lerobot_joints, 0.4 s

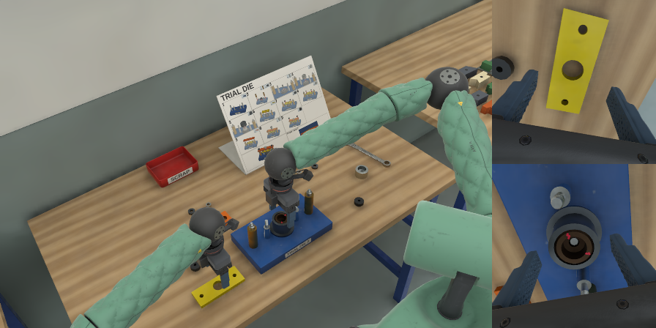R joints 113 23 -104 116 106 -76 -11, 605 67 98, 0 0 -100, -99 -17 0, 78. L joints 101 73 -94 137 -83 92 -15, 520 315 75, 0 0 -100, -98 -18 0, 78. Torso joints 497. Base. Camera -199 479 1147, 68 -27 -68, -42 -91 -7
{"right_j1.pos": 112.6, "right_j2.pos": 23.3, "right_j3.pos": -104.4, "right_j4.pos": 116.1, "right_j5.pos": 106.3, "right_j6.pos": -76.5, "right_j7.pos": -11.4, "right_grip.pos": 71, "left_j1.pos": 101.3, "left_j2.pos": 72.6, "left_j3.pos": -93.8, "left_j4.pos": 137.2, "left_j5.pos": -83.0, "left_j6.pos": 92.0, "left_j7.pos": -15.4, "left_grip.pos": 71, "t1.pos": 497.4, "forward.pos": 0.0, "left.pos": 0.0, "turn_left.pos": 0.0}

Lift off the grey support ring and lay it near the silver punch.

{"right_j1.pos": 111.2, "right_j2.pos": 23.1, "right_j3.pos": -105.2, "right_j4.pos": 116.5, "right_j5.pos": 104.3, "right_j6.pos": -75.5, "right_j7.pos": -10.6, "right_grip.pos": 71, "left_j1.pos": 102.6, "left_j2.pos": 72.4, "left_j3.pos": -92.0, "left_j4.pos": 136.6, "left_j5.pos": -80.4, "left_j6.pos": 93.9, "left_j7.pos": -15.4, "left_grip.pos": 71, "t1.pos": 497.4, "forward.pos": 0.0, "left.pos": 0.0, "turn_left.pos": 0.0}
